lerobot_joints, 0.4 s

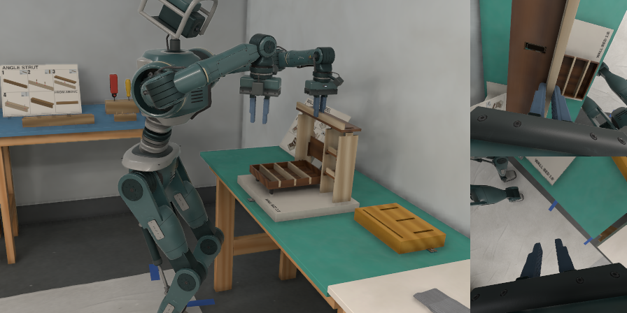R joints 116 66 -90 105 -73 110 -47, 400 -330 388, 0 0 -100, 100 -2 0, 24. L joints 99 17 -85 67 -85 101 -7, 551 88 321, 0 0 -100, -84 -54 0, 12. Torso joints 409. Base. Camera 630 -1709 744, -20 93 -32, 97 22 3
{"right_j1.pos": 115.9, "right_j2.pos": 65.9, "right_j3.pos": -89.6, "right_j4.pos": 105.1, "right_j5.pos": -72.7, "right_j6.pos": 110.2, "right_j7.pos": -46.6, "right_grip.pos": 22, "left_j1.pos": 98.9, "left_j2.pos": 17.4, "left_j3.pos": -84.9, "left_j4.pos": 67.1, "left_j5.pos": -85.2, "left_j6.pos": 100.5, "left_j7.pos": -6.9, "left_grip.pos": 11, "t1.pos": 409.5, "forward.pos": 0.0, "left.pos": 0.0, "turn_left.pos": 0.0}

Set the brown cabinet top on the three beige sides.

{"right_j1.pos": 115.9, "right_j2.pos": 66.0, "right_j3.pos": -89.6, "right_j4.pos": 105.1, "right_j5.pos": -72.7, "right_j6.pos": 110.2, "right_j7.pos": -46.6, "right_grip.pos": 22, "left_j1.pos": 98.1, "left_j2.pos": 17.6, "left_j3.pos": -85.3, "left_j4.pos": 67.6, "left_j5.pos": -85.8, "left_j6.pos": 99.6, "left_j7.pos": -6.7, "left_grip.pos": 0, "t1.pos": 409.6, "forward.pos": 0.1, "left.pos": -0.1, "turn_left.pos": 0.0}
